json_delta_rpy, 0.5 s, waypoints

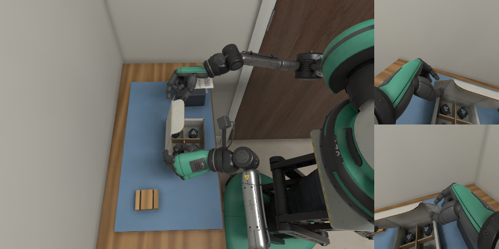R 499 -228 159, 40 64 -66, 89 -43 13, 13, tips 15 26 125, 15 66 126, 6 43 74, -10 40 66, -22 39 60. L 490 -42 158, 50 -57 -65, -81 -58 -12, 14, tips 15 -25 124, 15 -63 125, 6 -43 74, -10 -40 66, -22 -39 60. Base. Camera 437 240 799, 2 -50 -87, -100 -6 1

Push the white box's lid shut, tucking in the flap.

{"right": {"position": {"x": -0.1, "y": 0.4, "z": 0.8}, "rotation": {"roll": -0.5, "pitch": 0.0, "yaw": -0.8}, "grip": 0.00, "thumb": {"thumb_x": 0.5, "thumb_y": 8.1, "thumb_z": -0.9}, "index": {"index_x": 0.6, "index_y": -8.6, "index_z": -0.9}, "middle": {"middle_x": 0.0, "middle_y": 0.1, "middle_z": 0.0}, "ring": {"ring_x": -0.1, "ring_y": 0.1, "ring_z": -0.1}, "little": {"little_x": 1.0, "little_y": 0.0, "little_z": -1.0}}, "left": {"position": {"x": -0.2, "y": -0.1, "z": 0.2}, "rotation": {"roll": 0.5, "pitch": -0.1, "yaw": -0.5}, "grip": 0.06, "thumb": {"thumb_x": 0.5, "thumb_y": -7.9, "thumb_z": -0.7}, "index": {"index_x": 0.6, "index_y": 5.0, "index_z": -0.7}, "middle": {"middle_x": -0.1, "middle_y": -0.1, "middle_z": 0.0}, "ring": {"ring_x": 0.0, "ring_y": 0.0, "ring_z": -1.0}, "little": {"little_x": 0.0, "little_y": -1.0, "little_z": -1.0}}, "base": {"forward": 0.0, "left": -0.6, "turn_left": 0.0}}
